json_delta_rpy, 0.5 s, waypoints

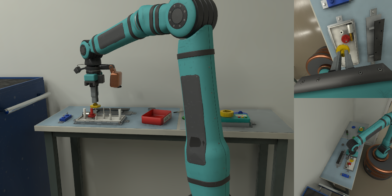R 471 461 104, 0 0 -100, 100 -6 0, 12. Camera -713 104 379, 97 10 -22, 10 -99 -2

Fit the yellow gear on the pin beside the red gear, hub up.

{"arm": {"position": {"x": -0.9, "y": 0.0, "z": -12.2}, "rotation": {"roll": -0.4, "pitch": 0.1, "yaw": 0.1}, "grip": 0.00}}
